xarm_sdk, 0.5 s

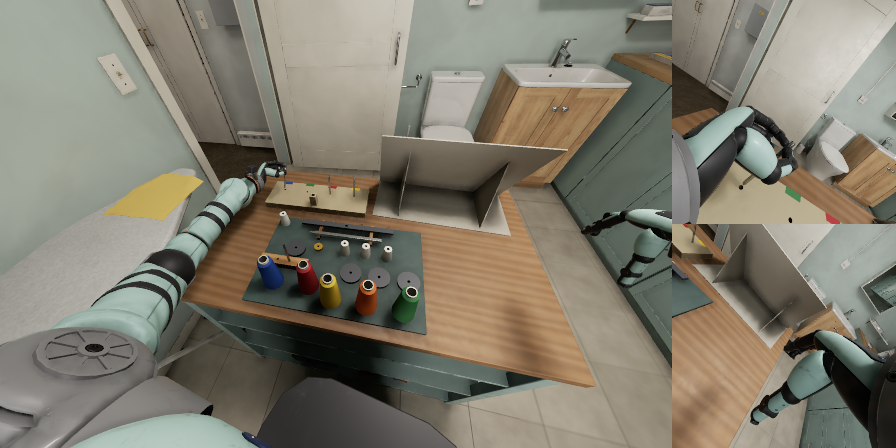R 488 -291 233, 0 0 -100, 99 15 0, 81, tips 13 -10 103, 18 89 104, 3 90 105. L 692 449 118, 69 -69 -21, -71 -71 1, 0, tips 15 -31 90, 16 -45 92, 5 -38 54. Base. Camera 142 31 558, 61 27 -74, 36 -93 -5
right.set_servo_cartesian([487.6, -291.0, 233.2, 179.9, 0.0, 98.9])
right.set_gripper_position(850)
right.move_thumb(12.7, -10.4, 103.3)
right.move_index(17.8, 89.0, 104.3)
right.move_middle(3.4, 89.6, 105.3)
left.set_servo_cartesian([691.7, 449.3, 118.0, 178.1, -78.1, -43.0])
left.set_gripper_position(0)
left.move_thumb(14.5, -31.2, 90.1)
left.move_index(16.2, -44.7, 91.6)
left.move_middle(5.4, -37.9, 54.2)
base.move(0.0, 0.0, 0.0)

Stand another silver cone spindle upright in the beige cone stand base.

right.set_servo_cartesian([487.7, -291.2, 233.0, 179.9, 0.0, 98.9])
right.move_thumb(12.6, -10.3, 103.3)
left.set_servo_cartesian([684.9, 463.6, 120.2, 168.3, -87.3, -31.5])
left.set_gripper_position(5)
left.move_thumb(15.6, -34.2, 89.2)
left.move_index(16.8, -41.7, 90.1)
left.move_middle(5.4, -37.9, 54.1)
base.move(0.1, 0.0, 0.0)
